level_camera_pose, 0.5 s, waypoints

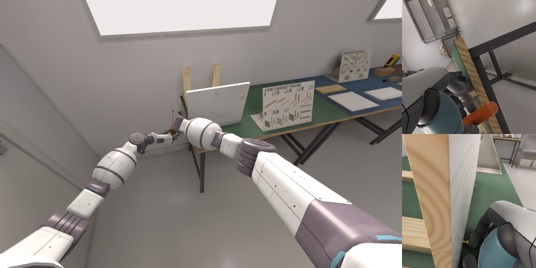R -21 735 722, -9 91 41, 99 4 15, 6, tips 24 39 133, 26 77 135, 9 55 93. L -199 689 693, 20 26 94, -97 -8 22, 19, tips 23 -40 152, 34 -80 154, 9 -80 154. Base. Head 2 46. Camera 1536, 0 72 70, 100 0 0
R495684430491591541599504515006t500500500i500500500m500500500 L450672423520526594403492522019t500500500i500500500m500500500 B500500500 E500500

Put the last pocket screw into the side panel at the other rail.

R494684431491590541599504515006 L450672423520526594403492522005t502481493i499508498m499509496
